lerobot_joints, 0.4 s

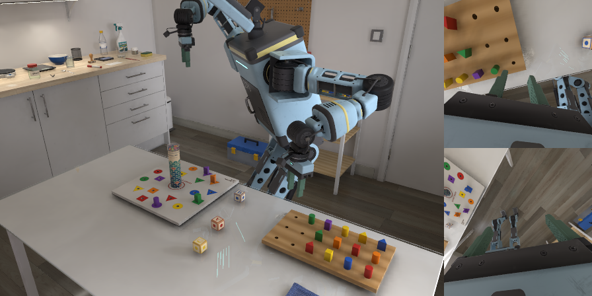R joints 1 136 44 122 -47 79 -127, 361 -237 426, 0 0 -100, 0 -100 0, 110. L joints 111 136 -113 131 76 -72 8, 122 543 125, 1 -2 -100, 19 -98 2, 42. Torso joints 448. Base. Camera 615 1527 778, -21 -88 -42, -97 24 -1
{"right_j1.pos": 0.9, "right_j2.pos": 135.7, "right_j3.pos": 43.6, "right_j4.pos": 121.9, "right_j5.pos": -47.1, "right_j6.pos": 78.8, "right_j7.pos": -126.7, "right_grip.pos": 100, "left_j1.pos": 111.5, "left_j2.pos": 135.8, "left_j3.pos": -112.9, "left_j4.pos": 130.6, "left_j5.pos": 75.8, "left_j6.pos": -72.1, "left_j7.pos": 7.8, "left_grip.pos": 39, "t1.pos": 447.6, "forward.pos": 0.0, "left.pos": 0.0, "turn_left.pos": 0.0}

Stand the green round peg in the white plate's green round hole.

{"right_j1.pos": 1.1, "right_j2.pos": 135.7, "right_j3.pos": 43.6, "right_j4.pos": 121.9, "right_j5.pos": -47.0, "right_j6.pos": 79.0, "right_j7.pos": -126.7, "right_grip.pos": 100, "left_j1.pos": 105.6, "left_j2.pos": 136.3, "left_j3.pos": -116.0, "left_j4.pos": 119.7, "left_j5.pos": 79.1, "left_j6.pos": -61.2, "left_j7.pos": -2.9, "left_grip.pos": 39, "t1.pos": 446.5, "forward.pos": 0.1, "left.pos": -0.1, "turn_left.pos": 0.0}
